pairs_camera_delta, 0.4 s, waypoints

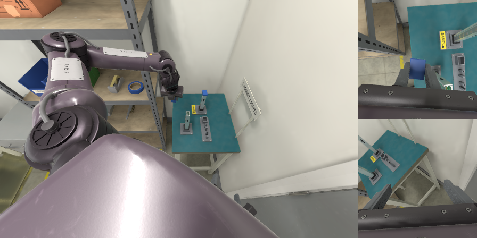R 199 288 543, 33 -24 92, 72 69 -8, 110. L -29 -123 753, 6 23 97, 99 14 -9, 29. Base. Head 40 56. Camera 794, 0 -56 -83

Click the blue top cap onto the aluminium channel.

R: position x=+0 y=+0 z=+0 rotation rx=+0.1 ry=+0.0 rz=+0.0 | L: position x=+43 y=+37 z=-16 rotation rx=-0.2 ry=-3.1 rz=-4.4 grip=-29 | base forward=+0 left=+0 turn_left=+0.0
